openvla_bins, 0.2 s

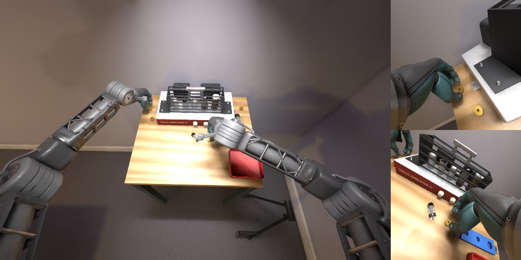R 69 20 676, -10 51 85, 3 -86 52, 28, tips 15 25 124, 24 68 125, 6 69 125, -10 40 66. L -239 -123 791, 10 51 85, -2 86 -52, 28, tips 15 -26 125, 24 -69 125, 6 -69 125, -10 -40 66. Head 1 59. Camera 650, 0 -51 -86

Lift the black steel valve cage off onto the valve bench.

132 111 113 128 129 127 178 128 108 128 128 148 128 128 147 128 128 128 128 145 119 108 128 126 129 176 128 148 128 128 109 129 128 109 129 128 128 128 128 128
